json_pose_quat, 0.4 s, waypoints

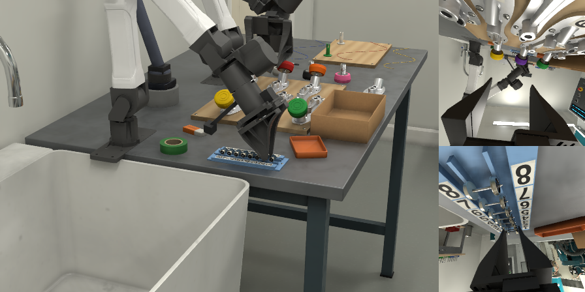R 399 -294 21, 63 -6 -77, 3 100 -6, 25. L 259 90 112, 8 -96 -27, 100 9 0, 75. Camera 862 -1666 604, -36 86 -36, 92 38 0
{"right": {"position": [0.399, -0.294, 0.021], "rotation": [0.336, 0.002, 0.941, -0.033], "gripper": 0.025}, "left": {"position": [0.259, 0.090, 0.112], "rotation": [0.445, 0.539, 0.588, -0.407], "gripper": 0.075}}

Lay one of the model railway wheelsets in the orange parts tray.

{"right": {"position": [0.399, -0.292, 0.028], "rotation": [0.331, 0.002, 0.943, -0.033], "gripper": 0.023}}
